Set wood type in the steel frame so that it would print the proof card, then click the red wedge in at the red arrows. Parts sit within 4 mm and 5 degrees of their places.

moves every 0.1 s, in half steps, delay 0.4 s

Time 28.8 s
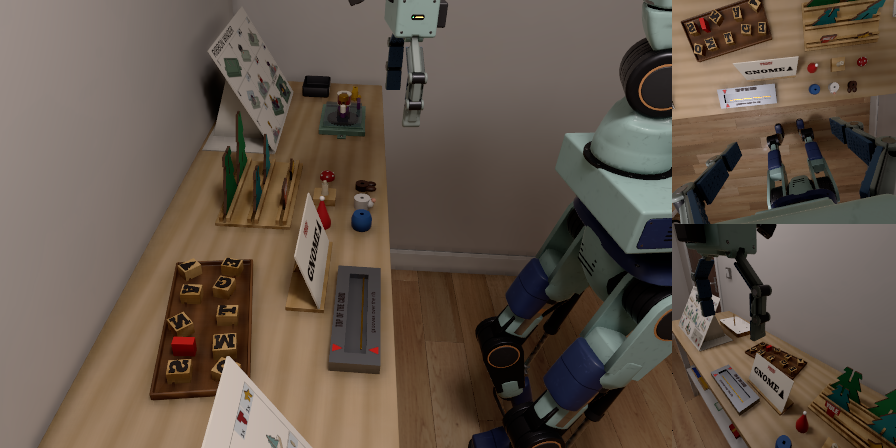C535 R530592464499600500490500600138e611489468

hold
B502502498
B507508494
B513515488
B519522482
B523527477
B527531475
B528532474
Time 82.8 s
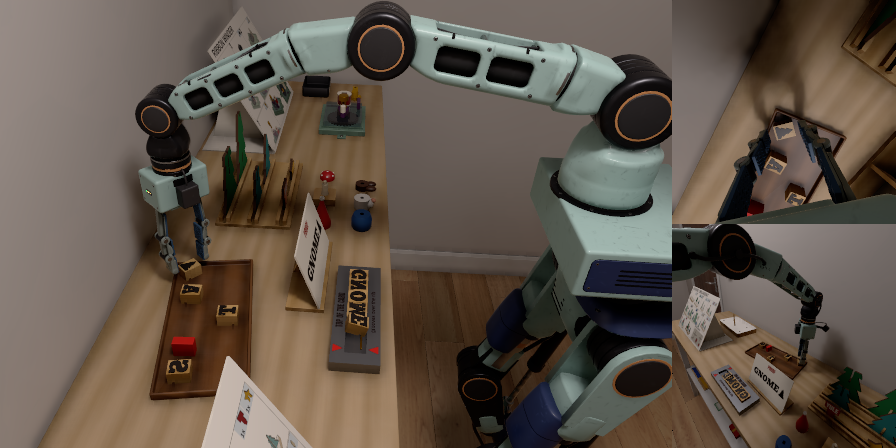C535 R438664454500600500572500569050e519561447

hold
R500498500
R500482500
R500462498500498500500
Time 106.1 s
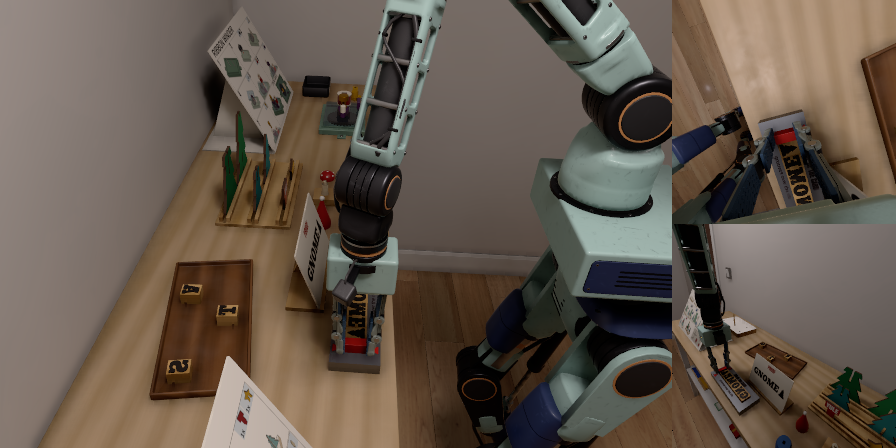C535 R514664404499600500400499507033e541516436

hold
hold
hold
R500498498
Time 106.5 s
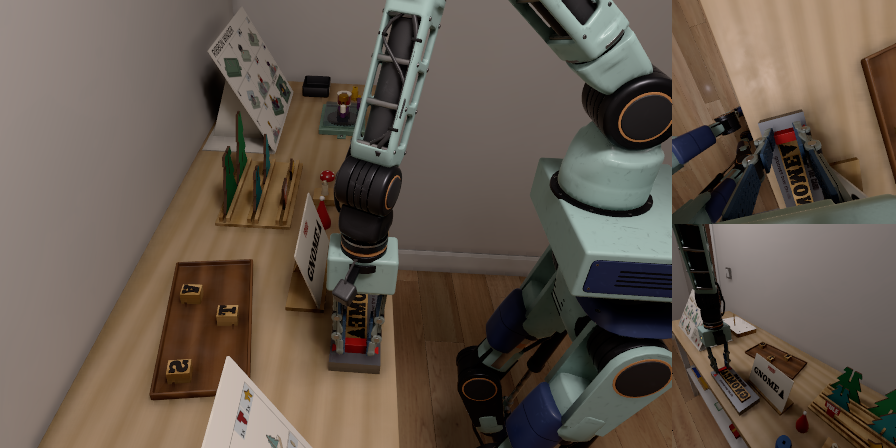C535 R514664404499600500400499507033e541516437

R500482500
R500460502
R502432506
R505410514
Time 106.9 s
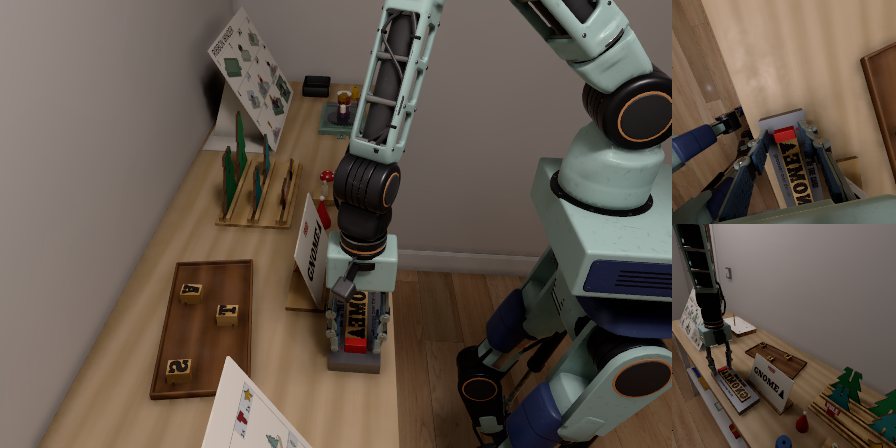C535 R514663404500600500400500507050e541516437

R513404535
R520412555
R523416565
R522422561
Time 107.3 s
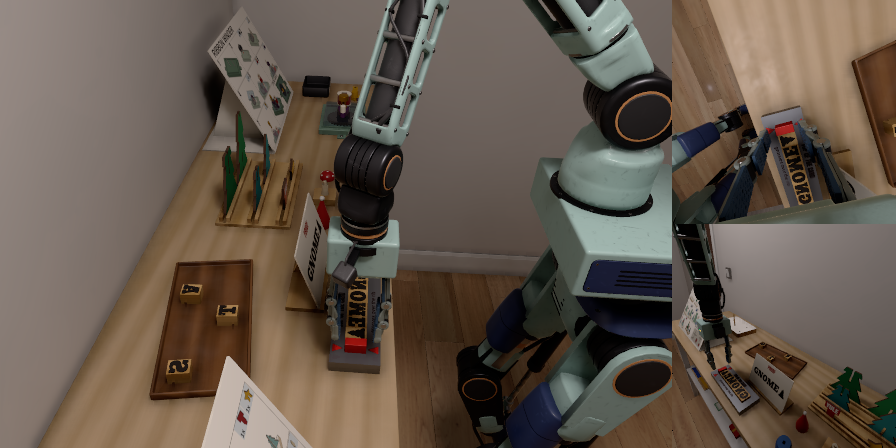C535 R514652405500600500400500507050e550508443

R518438549
R511460534
R505482516
hold
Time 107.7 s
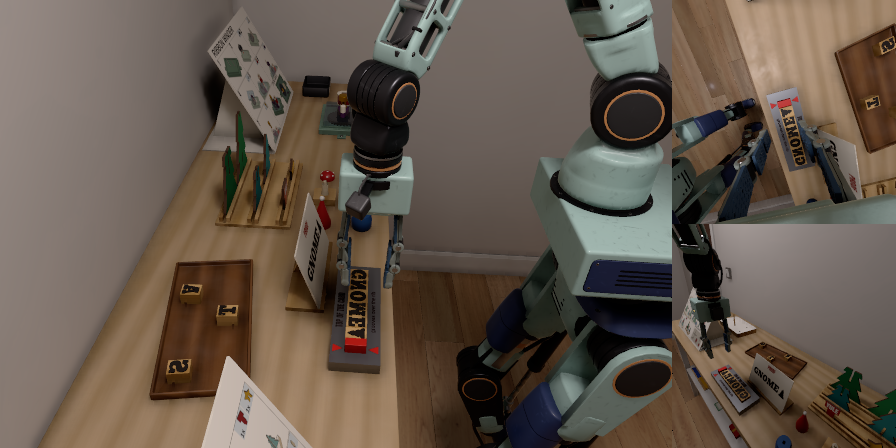C535 R518632416499600500400499507050e570496450

R500500500
hold
hold
hold
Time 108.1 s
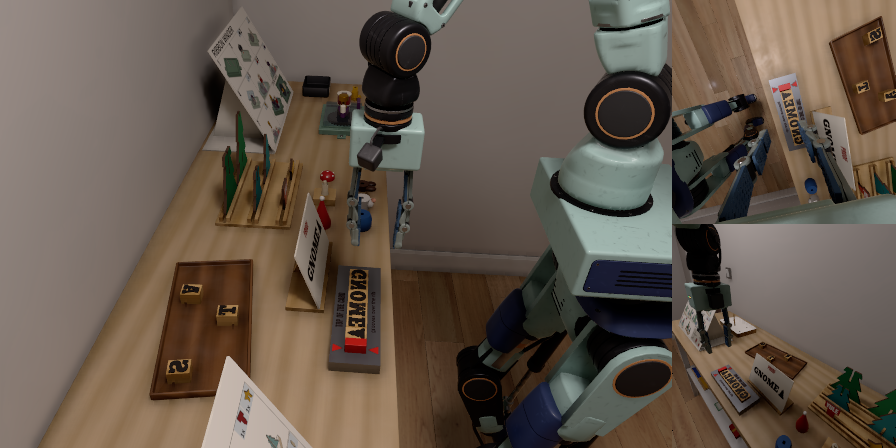C535 R520625422499600500400499507050e577493450

hold
hold
hold
hold
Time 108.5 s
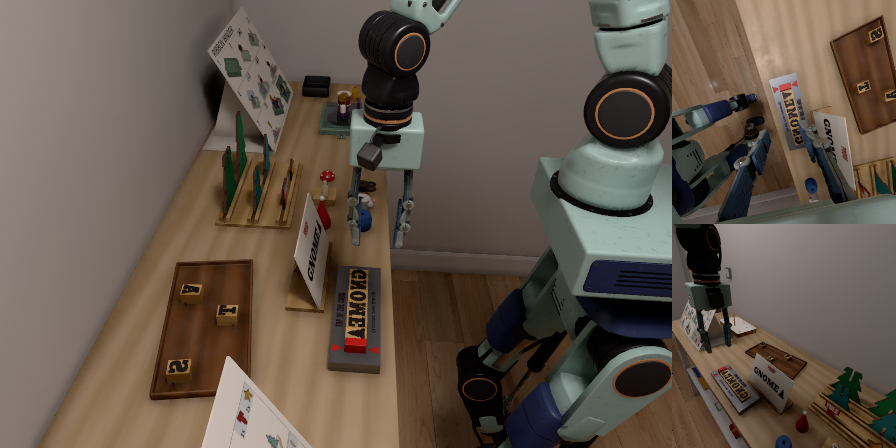C535 R520625422500600500400500507050e577493451

hold
hold
hold
hold
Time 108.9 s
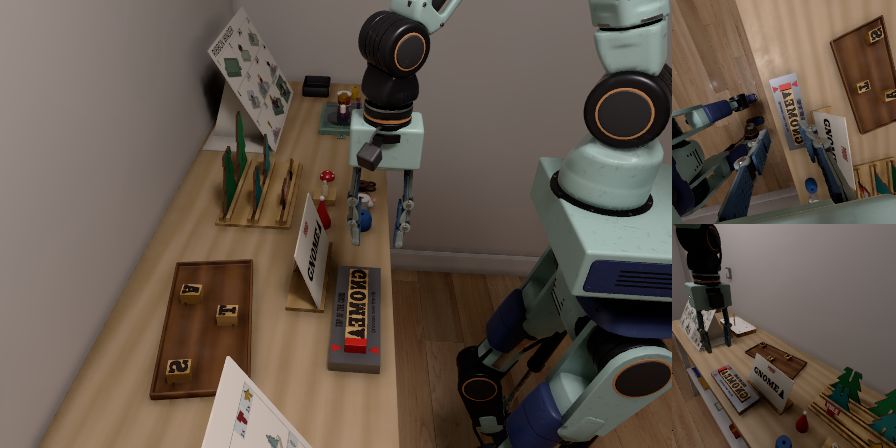C535 R520625422500600500400500507050e577493451

done
